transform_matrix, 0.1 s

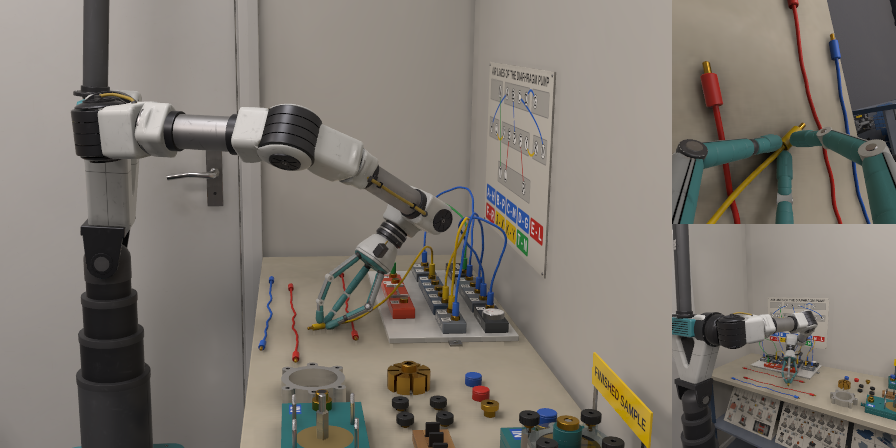R 467 -237 14, -62 -24 -75, -66 67 34, 9, tips 0 -9 199, 12 6 200, -9 6 199. Base. Camera 351 -1933 583, 8 97 -21, 100 -8 0
matrix: -0.422 -0.660 -0.621 0.467 -0.702 0.672 -0.237 -0.237 0.574 0.336 -0.747 0.014; gripper: 0.009; thumb: 0.000 -0.009 0.199; index: 0.012 0.006 0.200; middle: -0.009 0.006 0.199
base: 0.000 0.000 0.000

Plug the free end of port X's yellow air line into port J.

matrix: -0.422 -0.662 -0.620 0.468 -0.704 0.670 -0.236 -0.238 0.571 0.337 -0.749 0.009; gripper: 0.006; thumb: 0.000 -0.006 0.199; index: 0.007 0.003 0.199; middle: -0.005 0.003 0.199
